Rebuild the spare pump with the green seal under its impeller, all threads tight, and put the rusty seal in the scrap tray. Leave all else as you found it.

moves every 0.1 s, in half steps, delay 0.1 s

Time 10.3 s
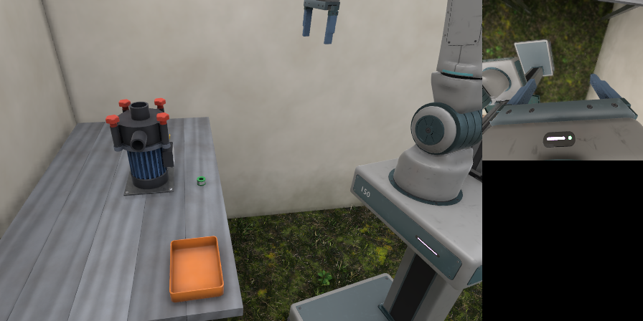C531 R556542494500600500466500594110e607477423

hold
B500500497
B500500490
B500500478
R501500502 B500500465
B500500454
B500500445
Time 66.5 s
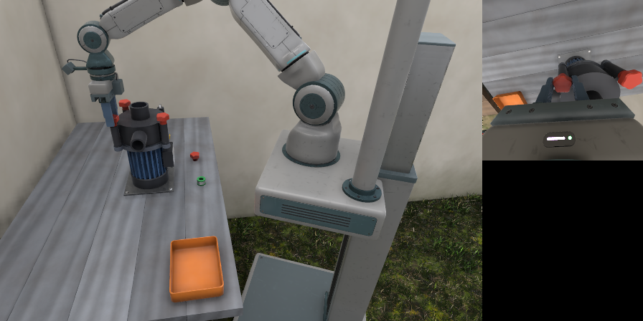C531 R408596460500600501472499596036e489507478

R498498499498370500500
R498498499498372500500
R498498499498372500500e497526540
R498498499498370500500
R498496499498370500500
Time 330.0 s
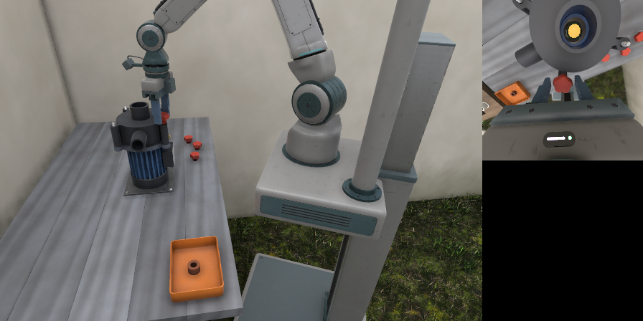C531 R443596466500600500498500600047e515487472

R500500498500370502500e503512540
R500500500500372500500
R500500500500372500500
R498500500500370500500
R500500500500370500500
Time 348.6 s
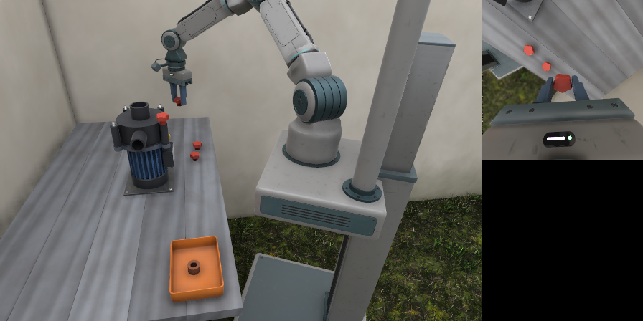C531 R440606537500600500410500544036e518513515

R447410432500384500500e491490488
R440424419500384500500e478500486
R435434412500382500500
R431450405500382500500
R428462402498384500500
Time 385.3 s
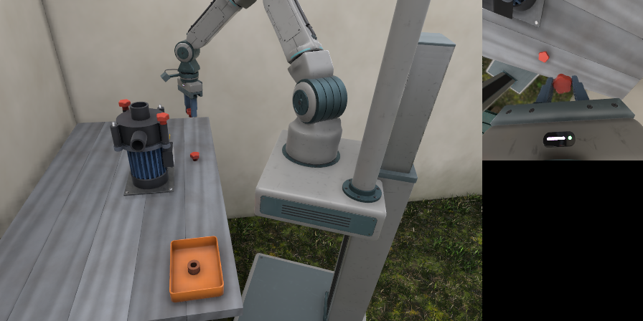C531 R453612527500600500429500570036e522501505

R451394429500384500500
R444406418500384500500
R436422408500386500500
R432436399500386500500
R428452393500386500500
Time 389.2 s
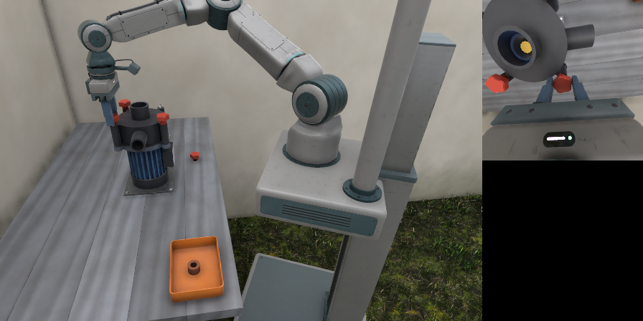C531 R408596460500600501489501401036e487522496

R497506497498626500500
R497506497498626498500
R497506497498626498500
R497506497498626500500e502476473
R497508497500626500500
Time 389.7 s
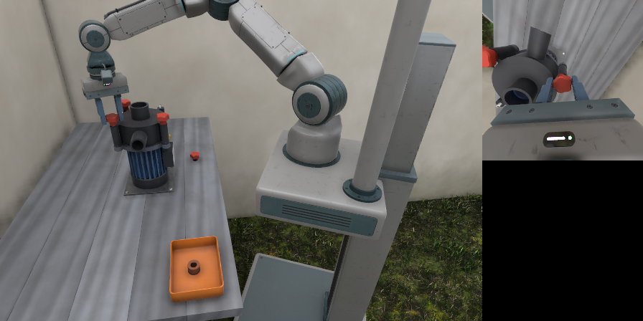C531 R408596460500600500407500463036e488514489

R497508497500626500500
R497508497500626500500
R497508497500626500500e501480469
R497508497500626500500
R497508497500626500500
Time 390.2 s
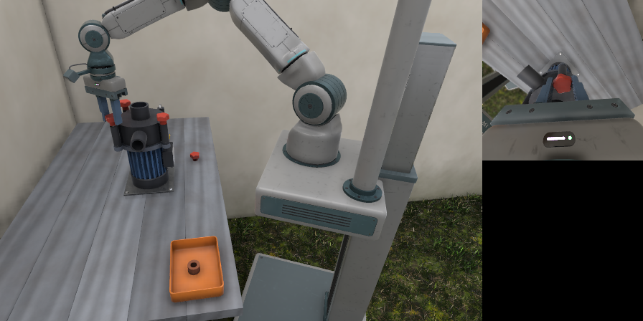C531 R408596460500600500423500564036e489508481

R497508497500626500500
R497508497500626500500
R499508496500626500500
R499508496500626500500e499490469
R499508496500626500500
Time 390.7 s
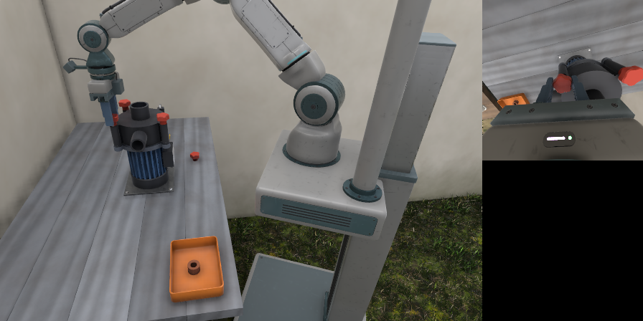C531 R408596460500600500521500598036e489504472

R499510496500626500500
R499510496500626498500
R500510498500626498500
R500510498500626500500
R500510498500626500500
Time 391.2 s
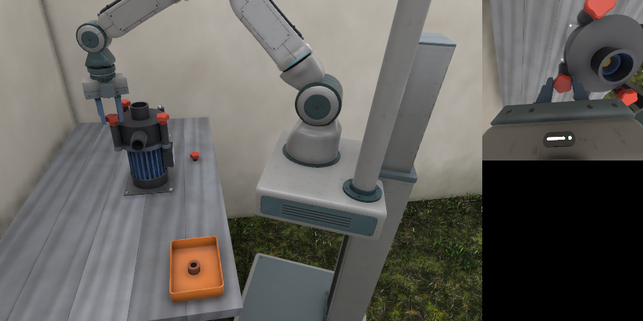C531 R408596460500600501596500528036e489502463

R500510498500626500500e495498470
R500510498500626500500e496500472
R500510498500628500500
R500510498500628500500
R500510498500626500500
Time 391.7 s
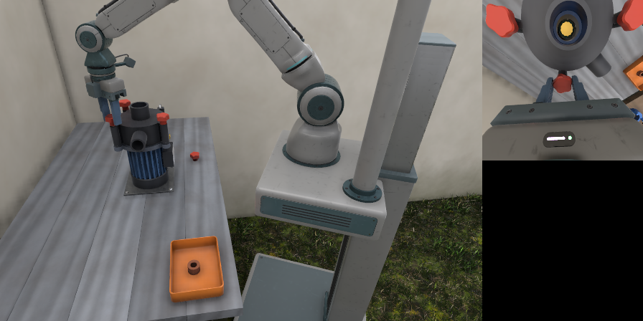C531 R408596460500600500569501428036e488501455

R500510498500618500500
R500510498500578500500
R502510498500534500500
hold
hold
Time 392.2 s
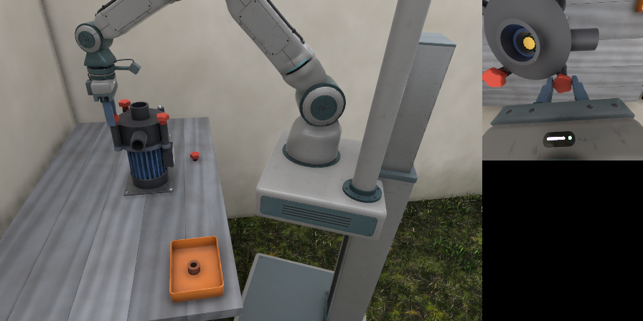C531 R408596460500600500520500402036e488501450

R500500500
hold
hold
hold
R500500500500500500511
hold
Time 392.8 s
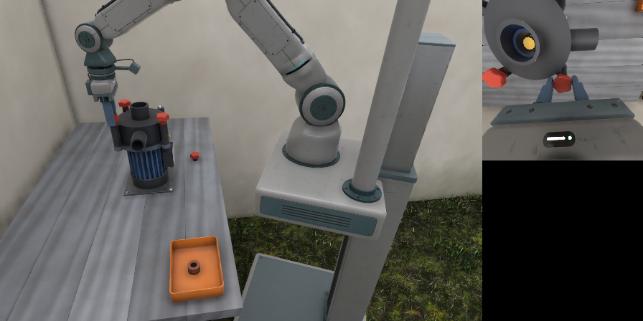C531 R408596460500600500520500402038e488501450

hold
hold
R500500500500496500500
R500504500500460500500
R500508500500412500500
R500508500500380500500
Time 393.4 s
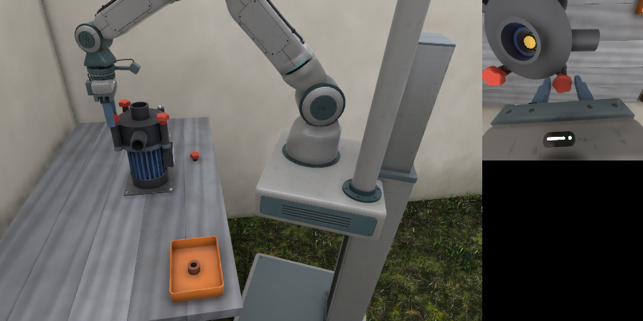C531 R408596460500600500537500407047e488501452

R500502500500372500500
R502498500500370500500
R502498500500370500500
R500500500500370500500e501506541
R500500500500372500500
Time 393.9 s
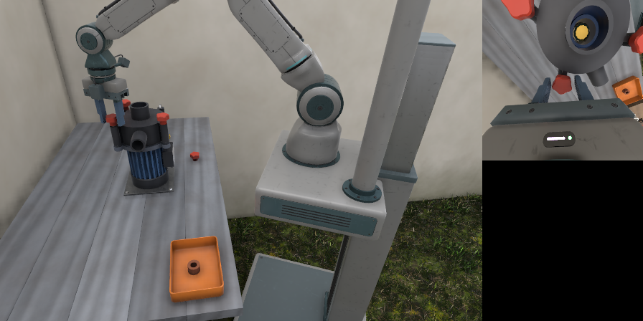C531 R408596460499600501600501492047e489502460

R498498500498372500500
R500498500500370500500
R500498500500370500500
R500500500500370500500
R500498500500372500500e499514541
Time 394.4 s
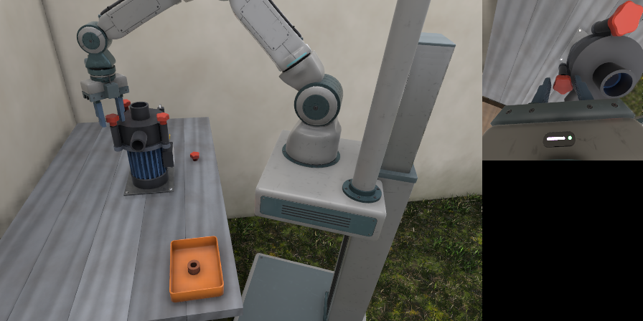C531 R408596460499600500550500586047e489503469

R500498500500372500500
R500498500500370500500
R500500500500370500500
R500498500500370500500
R500498500500370500500
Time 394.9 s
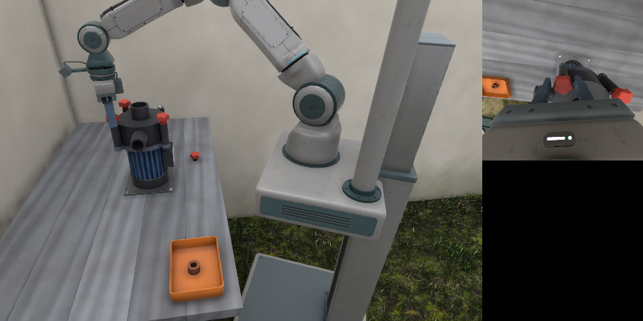C531 R408596460500600500444500583047e489507478

R500498500500370500500e497522540
R500500500500372500500
R498500502498372500500
R498500500498372502500
R500498500500370502500e498528535
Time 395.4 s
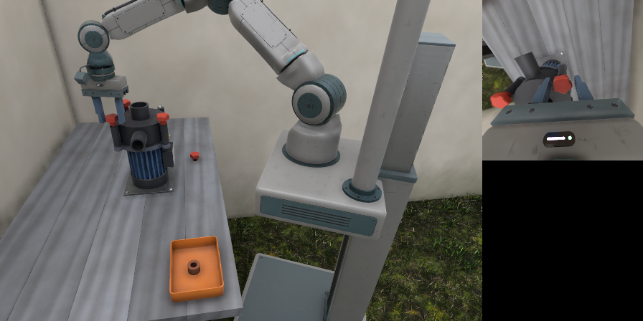C531 R408596460501600500401500485047e488513488

R502498500500370502500
R500500500500370500500
R500500500500372500500
R500498500500370500500e494532528
R500498502500374502500
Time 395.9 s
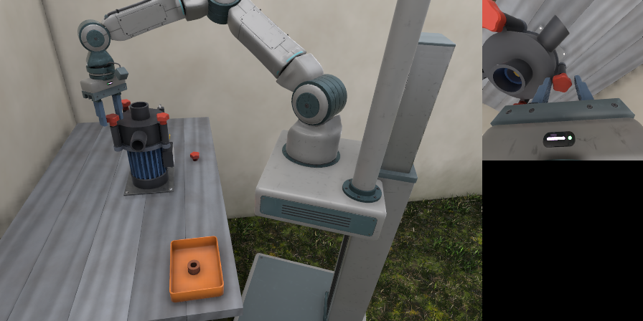C531 R408596460500600500471500404047e487520495

R498500502500412502500
R500500498500460500480
hold
hold
R500500500500500500500
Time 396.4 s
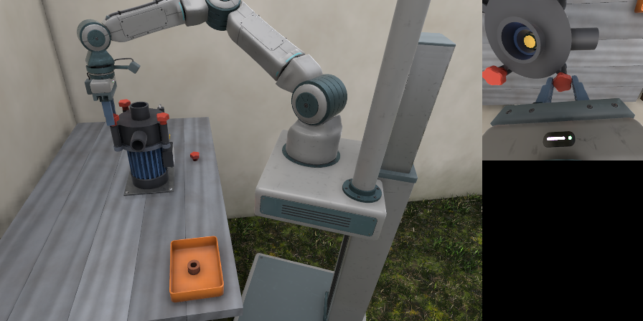C531 R408596460500600500521500402036e486523497

R500500500500502500500
R500500500500540500500
R500500500500588500500e503482485
R502500500500622500500
R502500498500628498500
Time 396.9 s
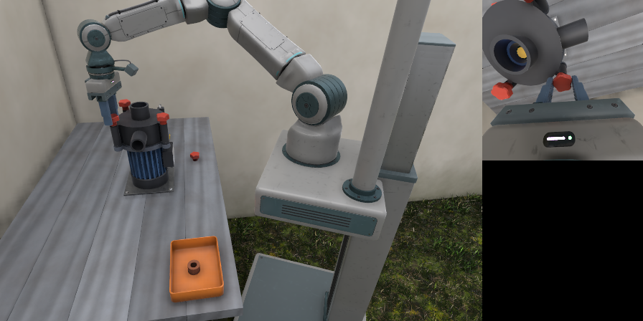C531 R408596460500600500472500404036e487520495

R502500498500630498500
R502500498500630500500e504474472
R501500496500630500500
R499500496498628498500
R499500496498628498500
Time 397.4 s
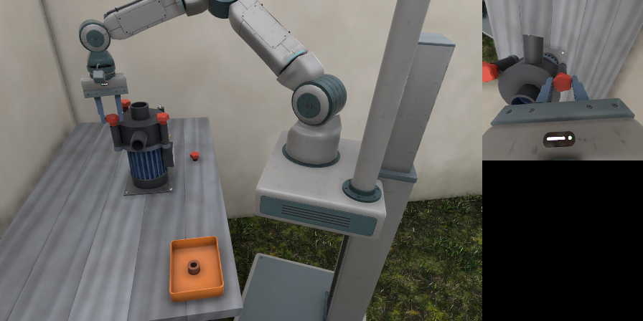C531 R408596460500600500401500484036e488513487

R499502496500630500500
R499502494500630500500
R497502495500630500500e501482467
R497502495500630498500
R497502497500630500500
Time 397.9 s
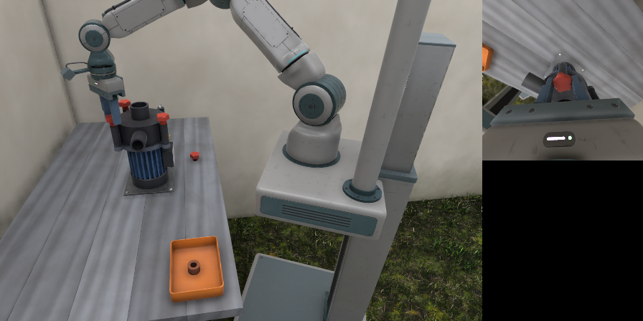C531 R409595460500600500443500582036e489507478

R495502497500630500500
R495502497500630500500
R495502497500630500500
R495502497500628500500
R496504499500628500500e497494470
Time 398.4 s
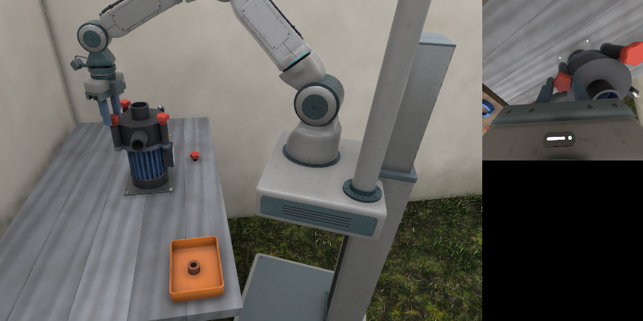C531 R409595460500600500549500587036e489503468

R496504499500630500500
R496504501500630500500
R498504500500630500500
R498504500500630500500
R498504500500630500500
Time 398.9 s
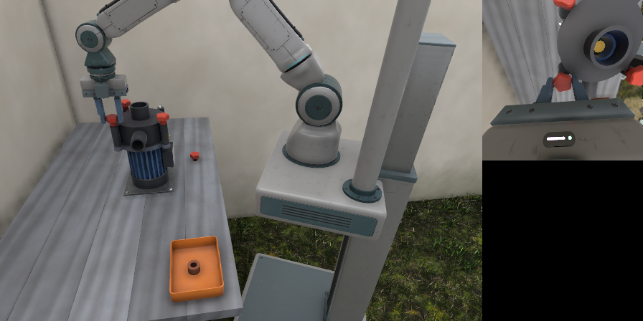C531 R408595459500600500600500493036e489501459

R500504500500630500500e496500472
R500504502500630500500
R502504502500630498500
R502504502500626498500
R504504499500588498500
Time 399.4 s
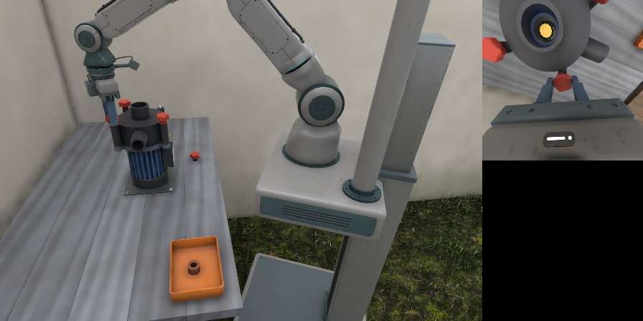C531 R408595460500600500537500407036e488501451

R504504499500540498500
R504504499500510498500
hold
hold
R500500500500500500500
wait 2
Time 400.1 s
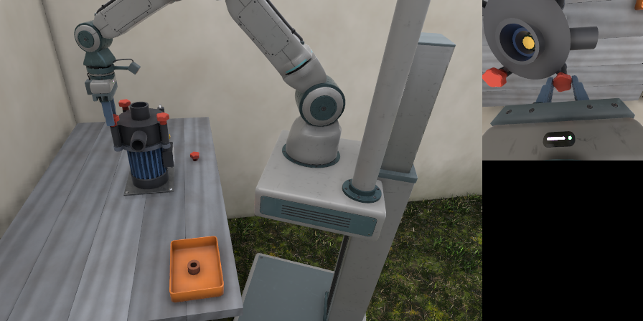C531 R408595460499600500519500402036e488501450

hold
R500500500500498500511
hold
R500500500500500500500
hold
R502500500500488500500
R504502499500444498500
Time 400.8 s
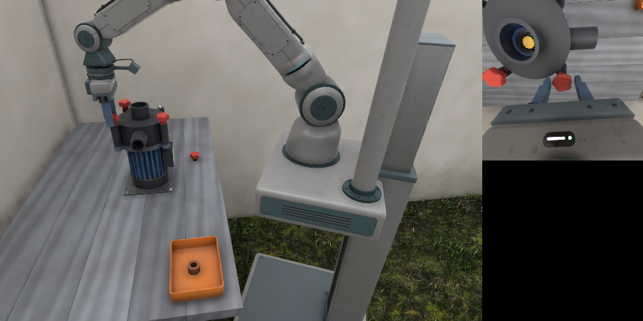C531 R408595460499600500520500402047e488501450

R504504499500398498500
R500502502500374500500
R500500502500370500500
R500498500500372500500
R500500500498372500500
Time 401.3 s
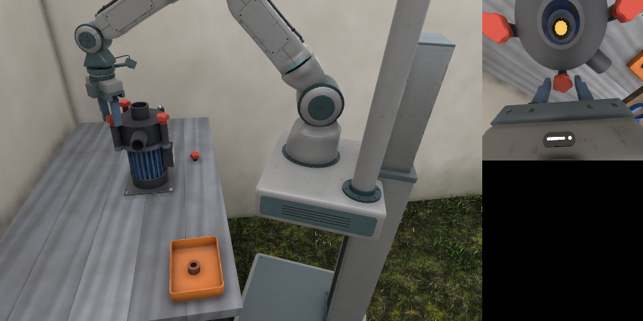C531 R408596460500600501590500456047e488501457

R500500500498370500500e504504542
R500500500498370500500
R500500500500370500500
R500500500500372500500
R500500500500370500500
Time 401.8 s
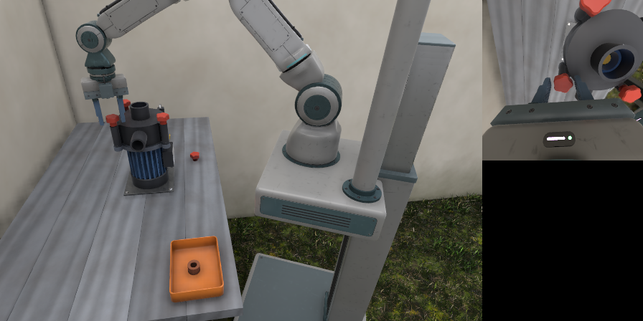C531 R408596460500600500579500562047e489503466

R500500500498370500500
R500500500498370500500e501512541
R500498500500372500500
R500498500500372502500
R500500500500370500500
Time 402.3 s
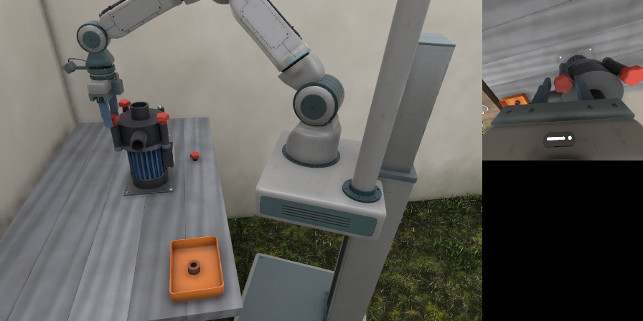C531 R408596460500600500479500598047e489505475

R500500500500370500500e499520541
R498500500500370500500
R500500500500372500500
R500500500500372500500
R500500500498370500500
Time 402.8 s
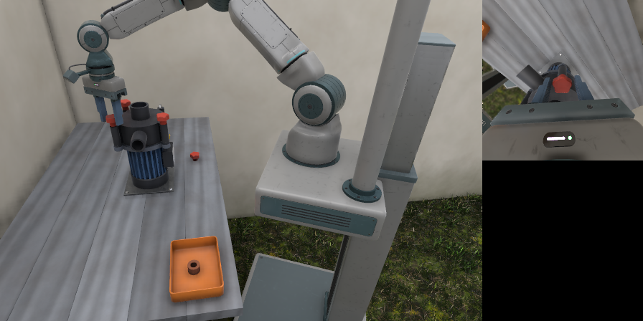C531 R408596459501600500403500523047e488511484

R500500502498370502500e499528539
R500500502500370502500
R500498500500372502500
R500498498500372500500
R500500500500370500500e493534532
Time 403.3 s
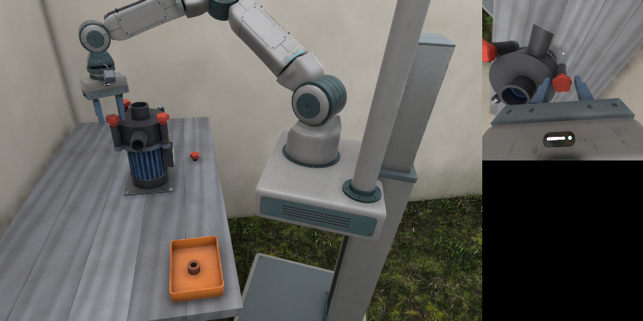C531 R408596460500600500437500422047e488517492

R500500500500370500500
R500500500500382500500
R500500500500426500500
R500500500500470500480
hold
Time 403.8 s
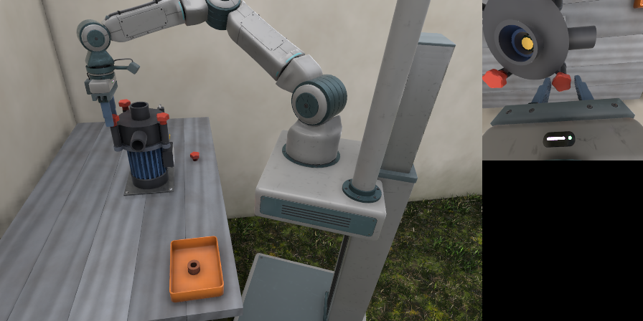C531 R408596460500600500521500402047e486523497

hold
hold
R500500500500512500500
R500500500500556500500e503490493
R502500498500600500500
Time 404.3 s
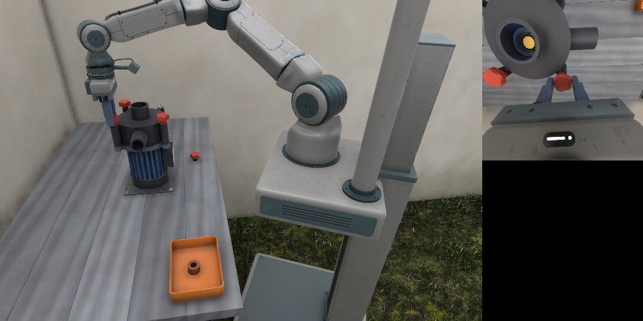C531 R408596460500600500508500400036e487522496

R502500498500624500500
R502500498500628500500
R502502498500630500500e504472472
R501502496500630498500
R501502496500630498500
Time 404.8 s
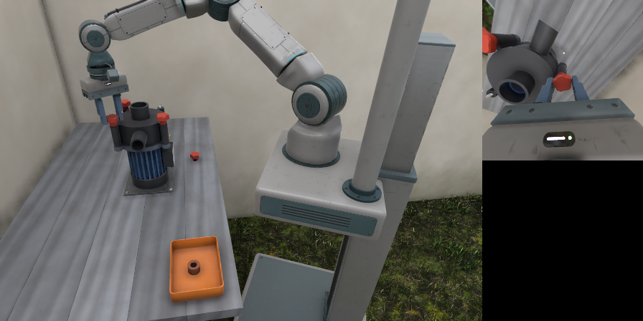C531 R408596460500600500415500448036e488515490

R501502496500630500500
R499502496500630500500
R499502494500628498500e501480467
R499502494500628498500
R497502495500630498500
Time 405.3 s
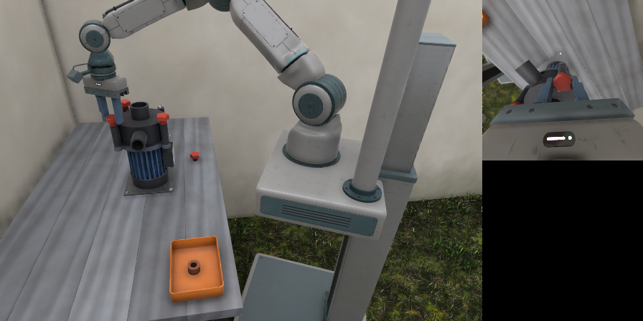C531 R409596460500600500416500554036e489508481

R497502495500630498500
R497502495500630498500
R497504495498630500500e499490467
R495504497498630500500
R495504497498630500500
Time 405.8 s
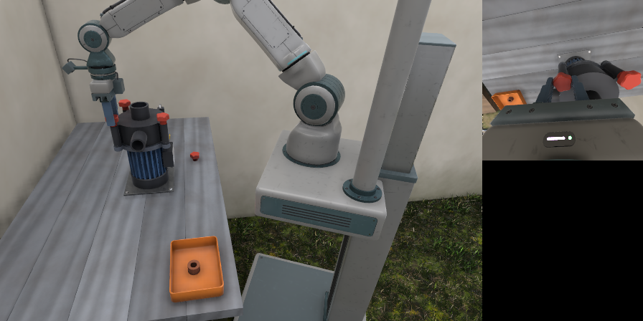C531 R409596460500600500513500599036e489504472

R495504497500630500500
R495504497500630500500
R496504499500630500500
R498504500500630500500
R498504500500628500500e498496472
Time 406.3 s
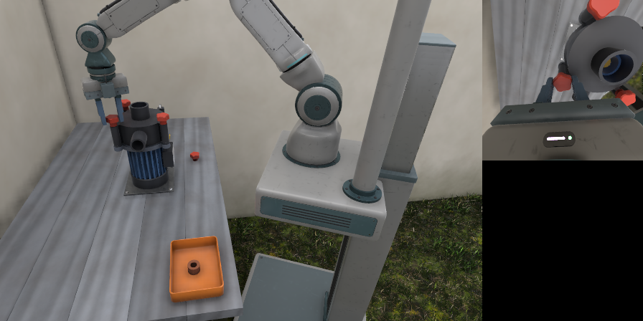C531 R409596459500600500595500530036e489502462

R498504502500628500500
R500504502500630500500
R500504502500630500500
R500506502500630500500
R502506502502630500500
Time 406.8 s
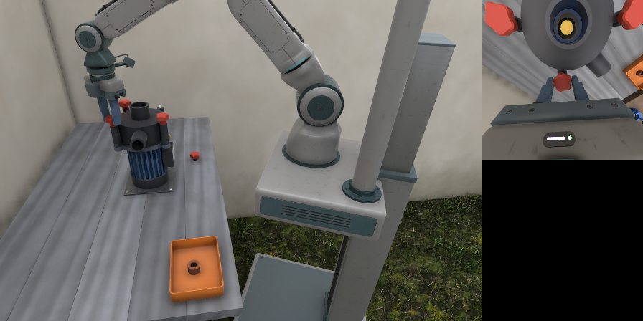C531 R408595460500600500569500428036e488501454

R502506502502620498500e496502472
R504506499502576498500
hold
hold
R500500500500500500500
